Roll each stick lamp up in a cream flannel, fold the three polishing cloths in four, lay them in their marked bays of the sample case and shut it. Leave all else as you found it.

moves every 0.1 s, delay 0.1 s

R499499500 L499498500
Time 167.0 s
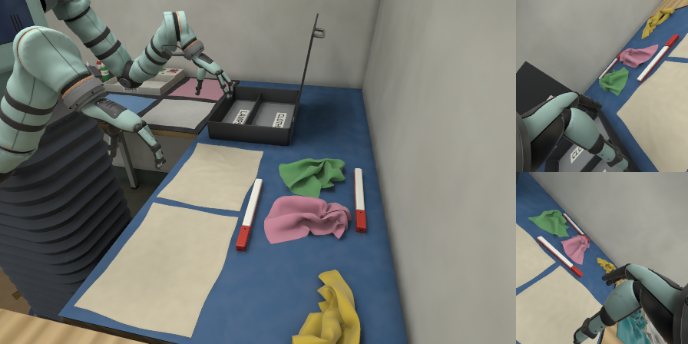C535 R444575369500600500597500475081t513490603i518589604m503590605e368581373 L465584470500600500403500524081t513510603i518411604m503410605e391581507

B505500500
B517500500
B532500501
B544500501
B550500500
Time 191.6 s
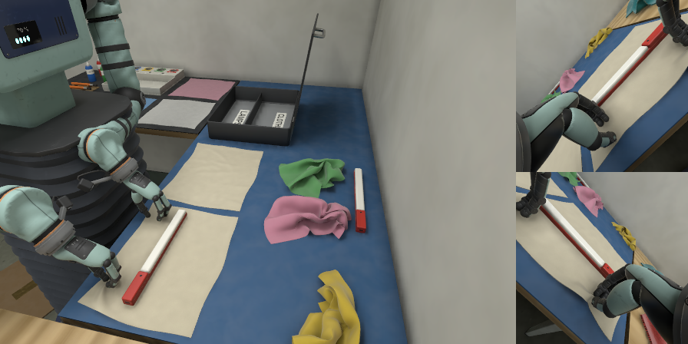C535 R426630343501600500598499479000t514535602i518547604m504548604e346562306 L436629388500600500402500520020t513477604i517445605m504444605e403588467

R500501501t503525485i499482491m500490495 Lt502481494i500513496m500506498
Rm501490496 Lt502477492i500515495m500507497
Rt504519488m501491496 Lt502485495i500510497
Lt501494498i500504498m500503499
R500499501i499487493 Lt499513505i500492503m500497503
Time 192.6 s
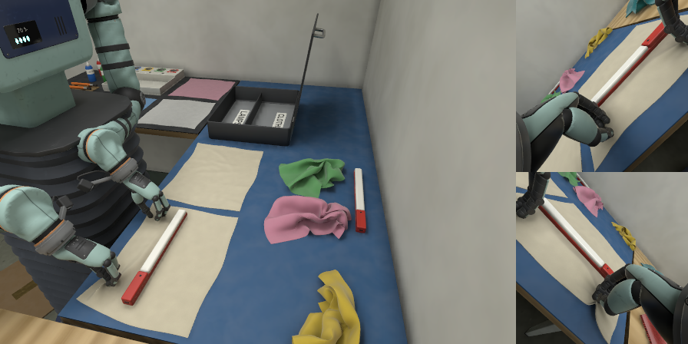C535 R426629343501600500598499479000t512543599i518540602m505547605e346562306 L436629388500600500402500520009t512470604i518449605m504448605e403588467

Lt500506501m500498501
Ri498488494 Lt500501501i500500501m500502501
Lt500497500i500504500m500505500
Lt500496500i500505500
Ri498487493m499488494 Lt500495500i500507500m500506500
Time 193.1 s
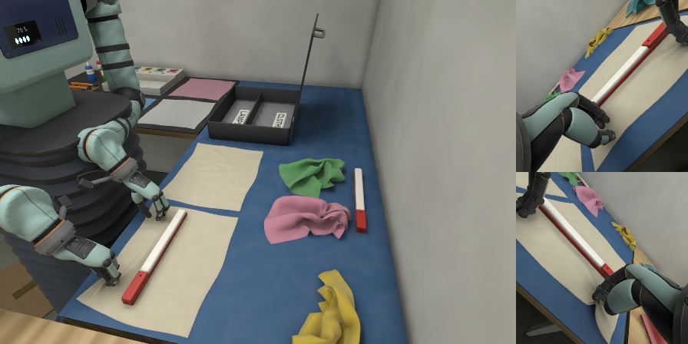C535 R426629343501600500598499479000t512543599i518540602m505546605e346562306 L436629388500600500402500520012t512473605i518448606m504449606e403588467

Rt505519489 Lt500495500m500506500
Lt500495500i500503499m500506500
Lt500495500m500506500
Lt500495500m500506500
Rt504520488 L499501501t500494500m500505499
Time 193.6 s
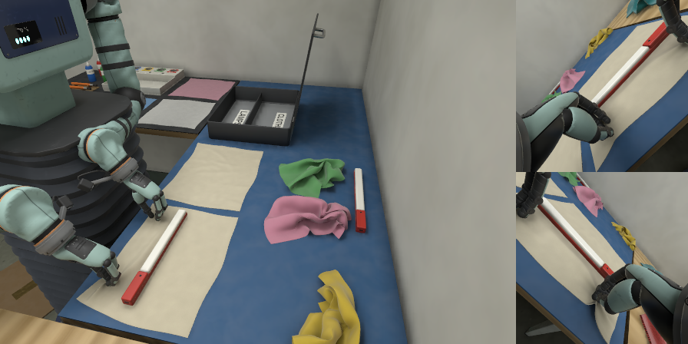C535 R426629343501600500598499479000t512544600i518540603m506546605e346562306 L436629388501600500402501520002t512468605i518450606m503457606e403588467

Lt500494500m500502499
Ri498486492 Lt500494500
Rm498487493 Lt501487494i500509497m501507496
Lt503474487i499518493m501513494
Lt505467480i498523489m502516492
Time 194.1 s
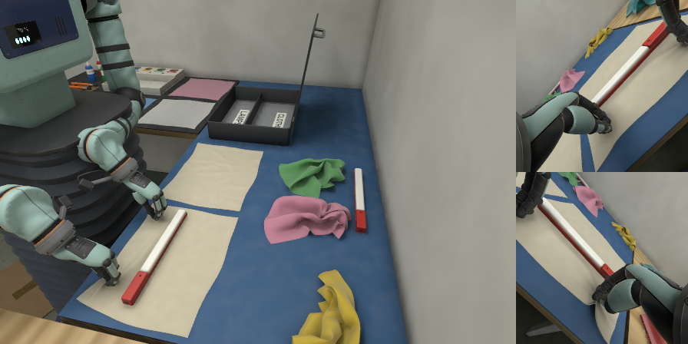C535 R426629343501600500598499479000t512544600i518540603m505547605e346562306 L436629388501600500402501520000t513460604i518453605m504458606e403588467

hold
L499500501
Lt505472482i498520489
Lt506479486m501506496
Li498514492
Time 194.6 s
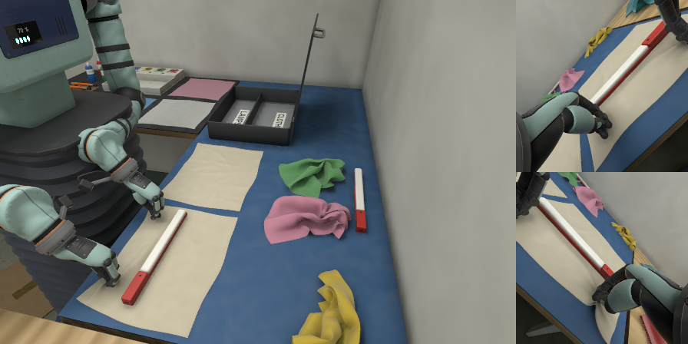C535 R426629343501600500598499479000t511544600i517540602m504546605e346562306 L436630388500600500402500520000t511448599i518461602m504468602e403588467

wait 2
Lt503498498i499504499m500496501
Lt502502501i500501499m499494501
Lt503495498i499505497m500501500
Lt504485491i499512492m500505498
Lt505481487i498516491m501507497
Lt505481487i498515492
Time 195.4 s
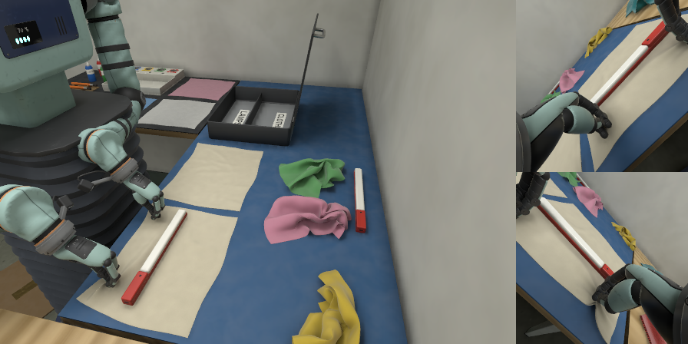C535 R426629343501600500598499479000t511544600i517540602m504546605e346562306 L436630388500600500402500520000t511449600i517460602m504468602e402588467

Li499514493
hold
Lt503498498i500503498m499496500
Lt502504502i500500499m499494502
Lt501508504i501497500m499493502
Lt500509505i500497501m499493503
L500497501t500511505i501496501m499493502
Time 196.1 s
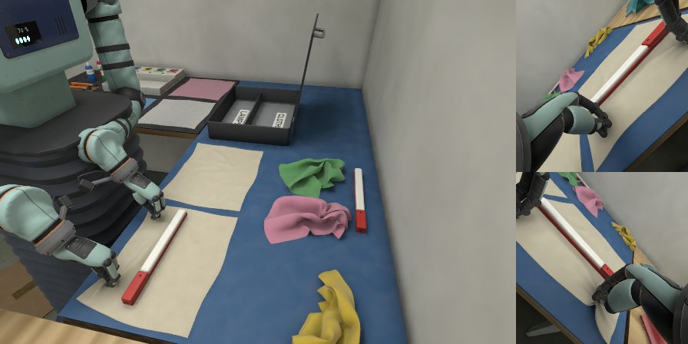C535 R426629343501600500598499479000t511544600i517540602m504546605e346562306 L436630388500600500402500520000t511449600i519459602m504465601e402588467

L501494502
L501493502t499513504i501497501
L501494502t499512504m498494503
L501495502t498513504i501497502m498494503
Lt498514504i502497502m498492503
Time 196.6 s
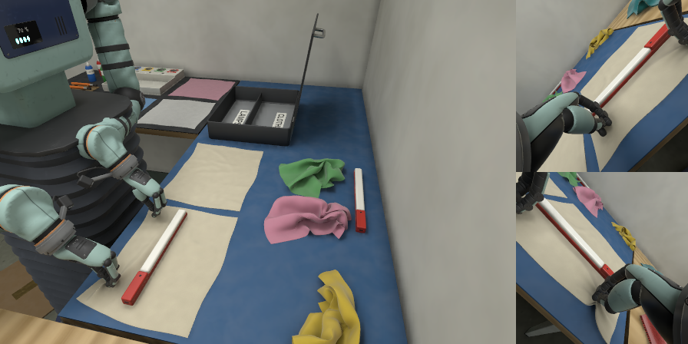C535 R426629343501600500598499479000t511544600i517540602m504546605e346562306 L436627388500600500402500520000t512450600i519457603m503463601e402588467

Lt498521504i502493502m498488503
L501499501500500499500t498518504
L501499502t497519504m499490502
Lt498512502i500496501m500494501
L501499501499500499500t500509500i500496500m500494500
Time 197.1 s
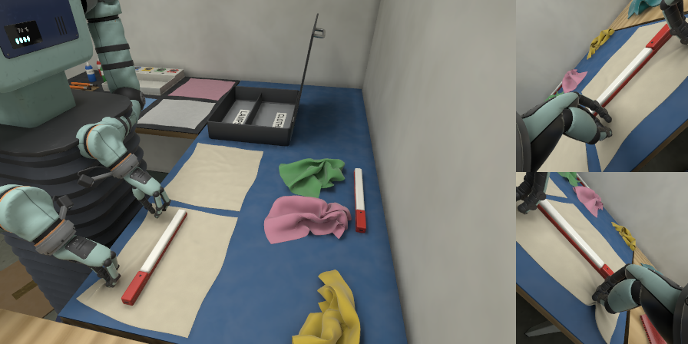C535 R426629343501600500598499479000t511544600i517540602m504546605e346562306 L437627389501600500402501520006t510469604i521450605m501451604e402588468

L501499501t501504500i499497500m501497500
L500499502500500499500t502505500i499496500m501495501
L500500502500500499500t501502500i498498500m501498501
L501500501500500499500t501506500i499494500m501494501
L501499501500500499500t501502500i498497500m501498500
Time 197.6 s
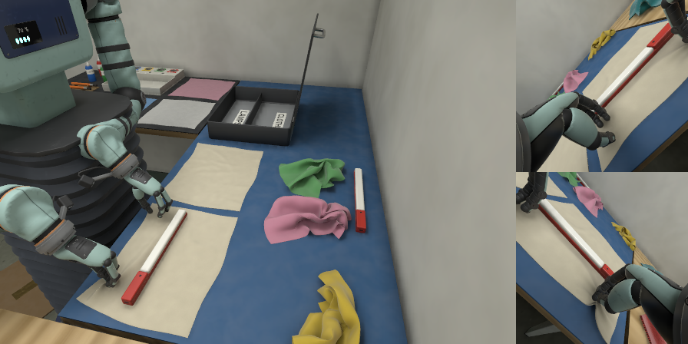C535 R426629343501600500598499479000t511544600i517540602m504546605e346562306 L437627389503600500402503520018t511476604i520445605m503445605e402588468

Lt501505500i499495500m501494500
Lt501504500i499496500
Lt501504500i499497500
hold
hold
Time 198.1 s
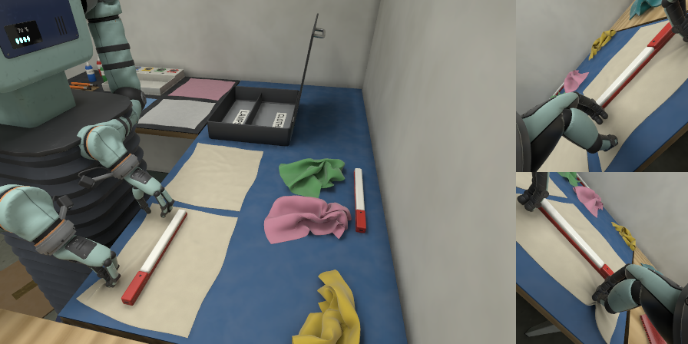C535 R426629343501600500598499479000t511544600i517540602m504546605e346562306 L437627389504600500402504520030t512482604i518439605m504439605e402588469

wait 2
L500500501
L500501501
L500501501
hold
L500500500
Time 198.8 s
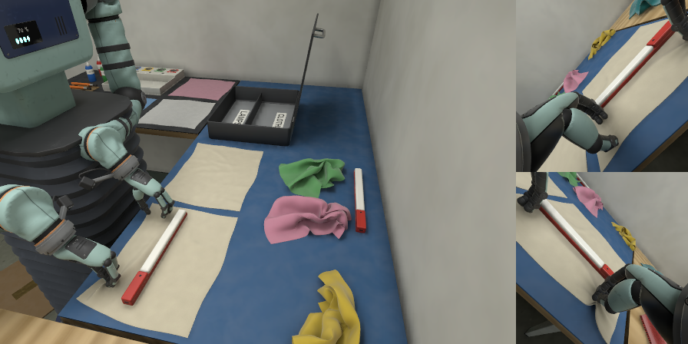C535 R426629343501600500598499479000t511544600i517540602m504546605e346562306 L437628389504600500402504520031t512482604i518439605m504439605e402588469

hold
hold
L501500501
hold
L500501501
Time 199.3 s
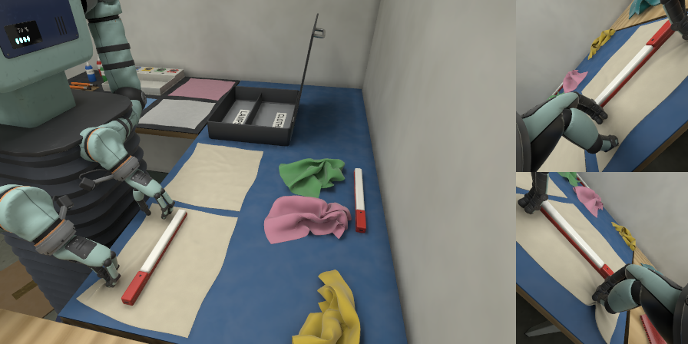C535 R426629343501600500598499479000t511544600i517540602m504546605e346562306 L437629389504600500402504520031t512482604i518439605m504439605e403588468

L500501501
L500501501
hold
L500501501500500499500
hold
hold
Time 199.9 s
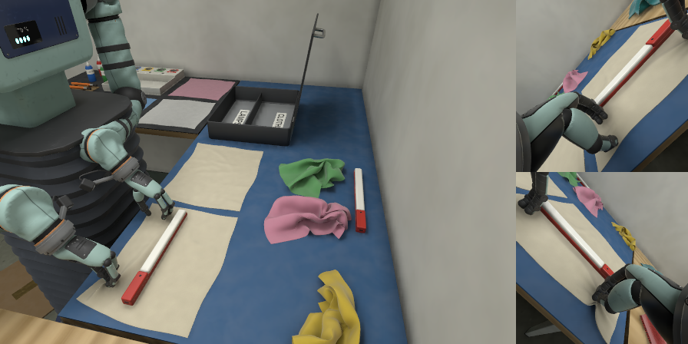C535 R426629343501600500598499479000t511544600i517540602m504546605e346562306 L437629389504600500402504520031t512482604i518439605m504439605e403588468

Lt501499500i500499500
Lt501495499i500502500m500501500
Lt500497500m500502500
Lt501496500i500502500m500501500
Lt501488498i500505499m500503499
Lt502480495i500510498m500505499
Lt501497500i500501500m500501500
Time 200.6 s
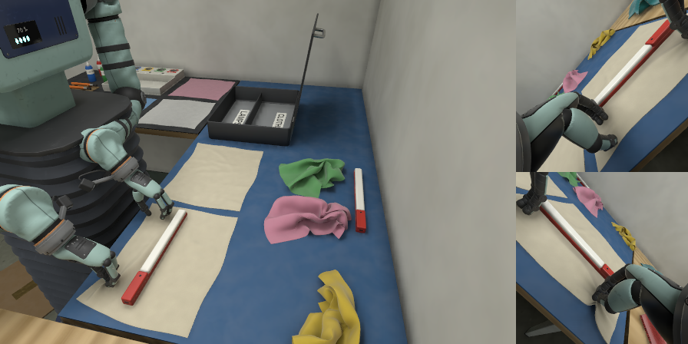C535 R426629343501600500598499479000t511544600i517540602m504546605e346562306 L437629389504600500402504520024t512478604i518443604m504441604e403588468

Lt501495499i500503500m500503500
Lt499509502i500495501m500498501
Lt500503501i500500501m500500501
L500500501t500499500i500502500m500501500
Lt500499501
L500501501t500500501
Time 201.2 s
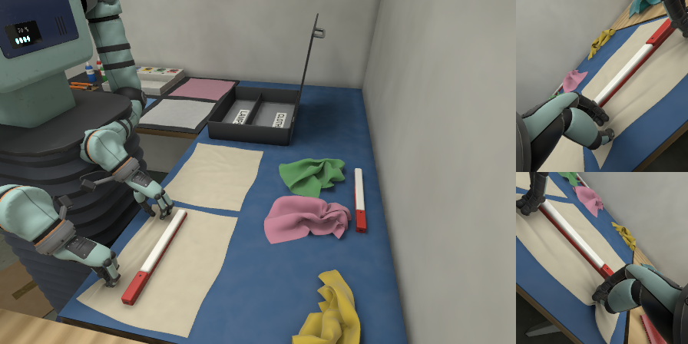C535 R426629343501600500598499479000t511544600i517540602m504546605e346562306 L437630389505600500402505520014t513471603i518446605m504444605e403588468

Lt500501501i500501500
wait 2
L500500501t500500501i500501500m500501500
Lt500496499i500503499m500503500
L500501501t501491497i500507498m500504499
Lt502485494i499510496m500506498
Lt502485494i499509497m500505498
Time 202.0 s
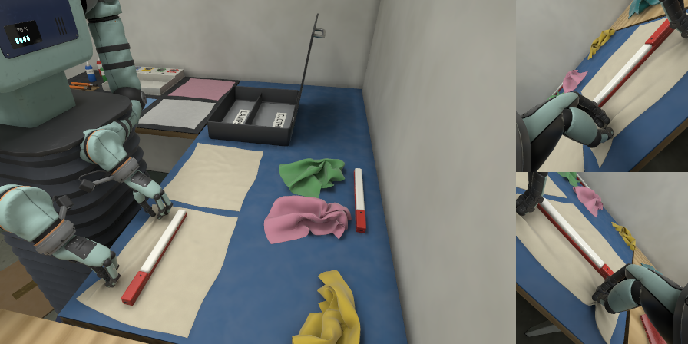C535 R426629343501600500598499479000t511544600i517540602m504546605e346562306 L437630389504600500402504520005t513467602i518452603m504447604e403588469

Li499507498m500504499
Lt501489495i500508497m500503499
L501500501i500508497m500502500
Lt501489496
Lt501491497i500506498
L501501501t501493498i500505499m500500501
Lt500495499i500504499m500499501
Lt500494498i499505499m500500501
Lt500493497i499506498m500501500
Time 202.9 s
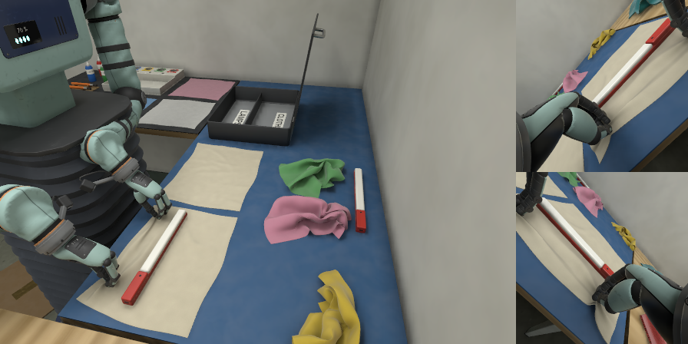C535 R426629343501600500598499479000t511544600i517540602m504546605e346562306 L437630389505600499402505520000t513464602i517453604m504453604e403588469

L501501501t501490496i499508497m500502499
Lt502486494i500510496m500503499
Li500511496m500503499
Lt502485494
Lt501485493
Li499512495m500502499
Lt501484493
L500500501
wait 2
R501497501 L501497500500500502500
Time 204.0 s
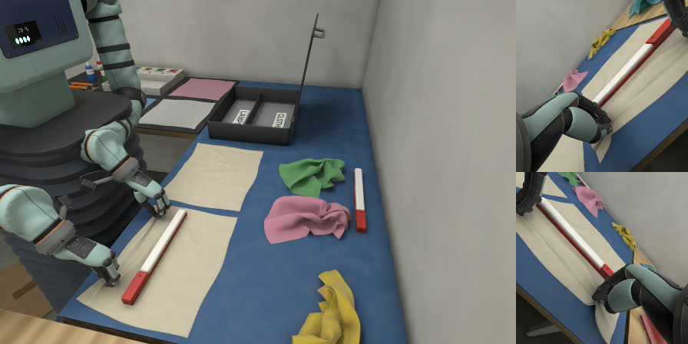C535 R426629343501600500598499479000t511544600i517540602m504546605e346562306 L437630389505600500402505520000t514463603i519453604m504456603e403588469

R502494500500500501500 L503494500500500503500
R503491500500500502500 L504491500500501504500i498513495
R503489500500500503500 L503489500501501504500
R504489500501500503500t506520487 L503488500501500504500e503499495
R504489500501500503500 L504489501501500505500m500502500e506498495
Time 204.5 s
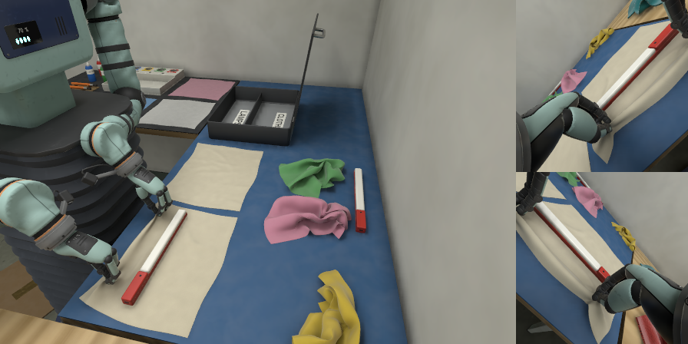C535 R427626343497600501598503479000t511544600i517540602m504546605e348561304 L438626389498600500402498521000t514463603i518453605m504456603e402588468

R506490499501500504500 L505490500501500506500e507498495
R508491499501500505500 L506491499501500506500e508498493
R509492499501500507500 L509492498501500506500t502484492i498514494e509497492
R510491498501500507500 L510492498502500506500m500502499e510496491
R511492498502500507500 L510493499502500507500e511496491
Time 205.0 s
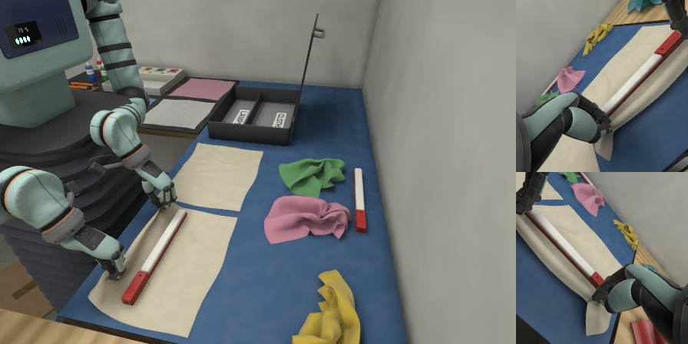C535 R431621342488599503597513479000t511544600i517540602m504546605e355559302 L442621388487599502403487521000t513463603i517453605m503456603e407587464

R511495498502500508500 L510494499501500507500t503484493e511496491
R511496498501500508500 L510496498501500507500e512495492
R511497498501500507500 L510497499502500507500e513495492
R510498498502500507500 L509498499502500507500e513495492
R510498499502500508500 L510498498501500507500e514494492
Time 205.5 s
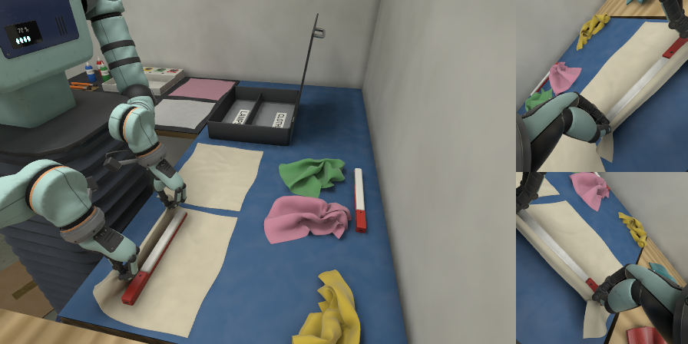C535 R437620340474596506594527480000t511544600i517540602m504546605e365558300 L447619387473596506406473520000t512462603i515452605m503456603e413584460

R510497499501500507500 L510498498501500507500m501503498e514493492
R509498498501500507500 L509499499501500507500e514493493
R508500498501500507500 L509500499501500507500e515493494
R508501499502500507500 L509501499502500507500e515492494
R509502499502500507500 L508502499502500507500m500504499e515491494
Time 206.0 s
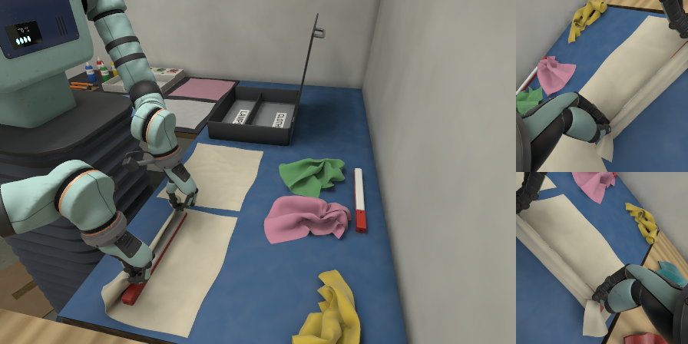C535 R442620339460591508589541481000t511544600i517540602m504546605e375557300 L452620385460591508411459519000t512462603i515452605m504455603e421581456

R509504499501500507500 L508504499501500507500e515491495
R507505499501500506500 L508505499501500507500e515491496
R506504499501500506500 L507505499501499506500e514491496
R506503499501500505500 L505504500501499505500t503483492i502515494e512492497
R504503500501500503500 L504502500500500504500e510493498
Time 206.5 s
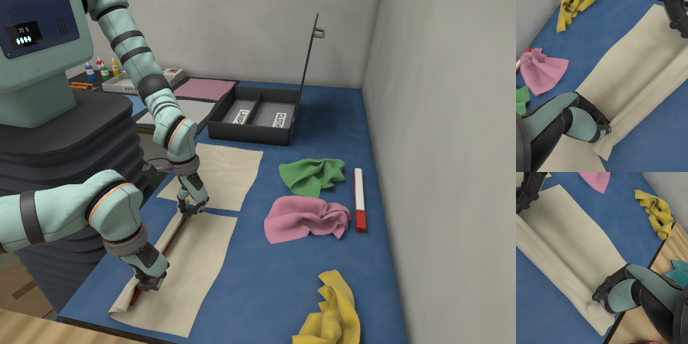C535 R446623338449585511583553482000t511544600i517540602m504546605e384558303 L456623384448585511417447517000t512463603i515453605m503456604e429576453

R502501501500500502500 Le507496499
L500499501
R499498501
Lt501483492
hold
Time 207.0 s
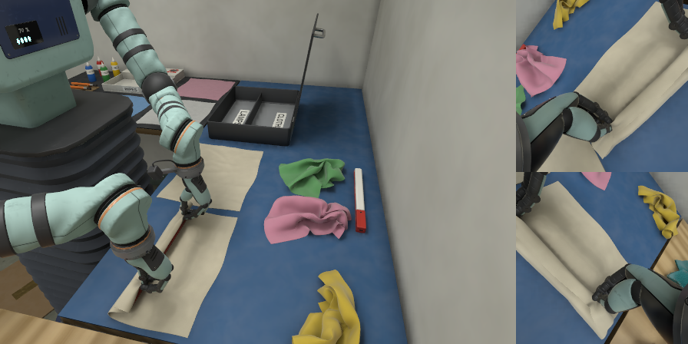C535 R447623338446584511582555483000t511544600i517540602m504546605e386558304 L457623384446584511418445517000t514462603i520454605m504456604e432574452

hold
R500500500500500498500 L500500501500500498500
R501501500499500497500 L502501501500500497500e506498503
R502502501499500496500 L502502500499500496500e508497504
R503503501499500495500 L502502500498500496500e506497504
R503503500499500495500 L503502501499500495500
